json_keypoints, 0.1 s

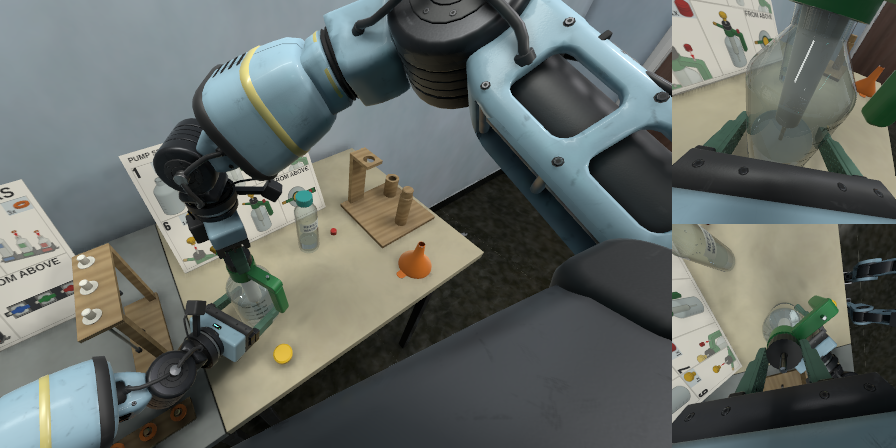R 497 0 968, 1 -1 -100, -100 -9 -1, 44. L 494 4 805, 58 -73 -36, -78 -62 1, 91. Base. Head -24 47. Camera 147 -33 1384, 62 -28 -74, -41 -91 0
{"right": {"points": [495.7, 1.5, 1087.6, 528.4, 3.0, 967.8, 464.8, -2.8, 967.4]}, "left": {"points": [424.3, 91.5, 848.0, 450.4, -30.8, 805.1, 537.2, 38.5, 804.0]}, "base": [0.0, 0.0, 0.000], "head": [-0.422, 0.829]}

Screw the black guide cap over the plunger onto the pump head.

{"right": {"points": [495.9, 1.6, 1087.8, 523.2, 2.6, 967.9, 469.5, -2.5, 967.7]}, "left": {"points": [424.6, 91.8, 847.8, 453.0, -28.6, 805.1, 534.8, 36.4, 803.9]}, "head": [-0.421, 0.829]}
